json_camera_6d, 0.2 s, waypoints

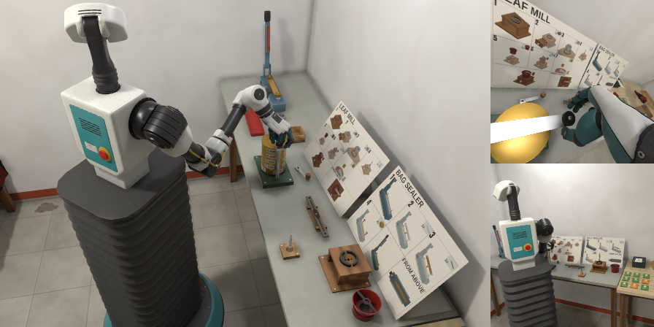R 136 -83 1637, 1 77 64, 91 27 -32, 38, tips 15 20 124, 24 73 126, 6 73 125, -10 40 63, -21 39 57. Base. Camera 1215, 0 -76 -65
{"arm": {"position": [0.136, -0.083, 1.637], "rotation": [0.419, -0.586, 0.694, 0.908, 0.266, -0.324], "gripper": 0.038, "thumb": [0.015, 0.020, 0.124], "index": [0.024, 0.073, 0.126], "middle": [0.006, 0.073, 0.125], "ring": [-0.010, 0.040, 0.063], "little": [-0.021, 0.039, 0.057]}, "base": [0.000, 0.000, 0.000]}

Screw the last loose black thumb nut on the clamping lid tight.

{"arm": {"position": [0.136, -0.083, 1.639], "rotation": [0.416, -0.585, 0.696, 0.909, 0.265, -0.321], "gripper": 0.038, "thumb": [0.015, 0.021, 0.124], "index": [0.024, 0.074, 0.126], "middle": [0.006, 0.074, 0.125], "ring": [-0.010, 0.041, 0.064], "little": [-0.021, 0.039, 0.059]}, "base": [0.000, 0.000, 0.000]}
